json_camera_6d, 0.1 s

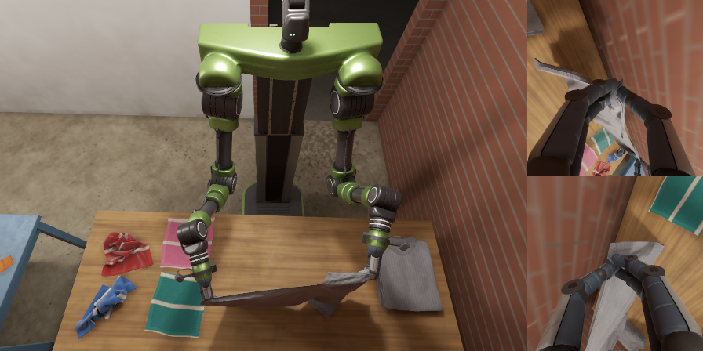R -190 410 949, 6 88 46, -38 -41 83, 0, tips 0 -7 146, 12 4 147, -12 5 148. L 338 302 865, 0 94 34, -42 31 -85, 0, tips 0 10 146, 12 -4 147, -12 -4 147. Base. Camera 2293, 0 -46 -89
{"right": {"position": [-0.190, 0.410, 0.949], "rotation": [-0.923, 0.225, -0.312, -0.381, -0.410, 0.829], "gripper": 0.000, "thumb": [0.000, -0.007, 0.146], "index": [0.012, 0.004, 0.147], "middle": [-0.012, 0.005, 0.148]}, "left": {"position": [0.338, 0.302, 0.865], "rotation": [0.910, 0.137, -0.392, -0.416, 0.311, -0.855], "gripper": 0.000, "thumb": [0.000, 0.010, 0.146], "index": [0.012, -0.004, 0.147], "middle": [-0.012, -0.004, 0.147]}, "base": [0.000, 0.000, 0.000]}

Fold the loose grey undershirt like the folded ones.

{"right": {"position": [-0.190, 0.399, 0.981], "rotation": [-0.923, 0.242, -0.300, -0.381, -0.454, 0.805], "gripper": 0.000, "thumb": [0.000, 0.022, 0.128], "index": [0.012, -0.019, 0.135], "middle": [-0.012, -0.020, 0.134]}, "left": {"position": [0.337, 0.295, 0.900], "rotation": [0.910, 0.159, -0.383, -0.415, 0.356, -0.837], "gripper": 0.000, "thumb": [0.000, -0.020, 0.128], "index": [0.012, 0.019, 0.135], "middle": [-0.012, 0.019, 0.134]}, "base": [0.000, 0.000, 0.000]}
